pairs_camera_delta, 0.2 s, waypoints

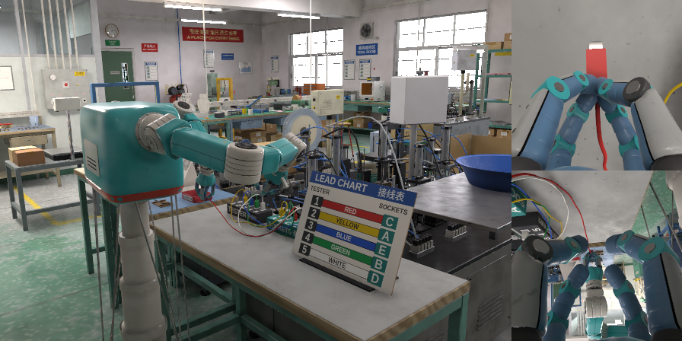R 28 66 1529, -39 65 66, -87 -49 -3, 25, tips 0 -19 123, 19 0 123, 0 19 123, -19 0 123. L -224 115 1955, -15 86 49, 23 -45 86, 0, tips 0 4 122, 7 0 122, 0 -7 122, -8 0 121. Base. Camera 628, -2 -98 -21

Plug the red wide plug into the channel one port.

R: position x=+0 y=+0 z=+0 grip=+1 thumb thumb_x=+0 thumb_y=+1 thumb_z=+0 index index_x=-1 index_y=+0 index_z=+0 middle middle_x=+0 middle_y=+1 middle_z=+0 ring ring_x=+0 ring_y=+0 ring_z=+0 | L: position x=-1 y=+28 z=-3 rotation rx=+6.9 ry=-2.2 rz=+5.1 thumb thumb_x=+0 thumb_y=-10 thumb_z=-6 index index_x=-17 index_y=+0 index_z=-11 middle middle_x=+0 middle_y=+15 middle_z=-10 ring ring_x=+15 ring_y=+0 ring_z=-9 | base forward=+0 left=+0 turn_left=+0.0
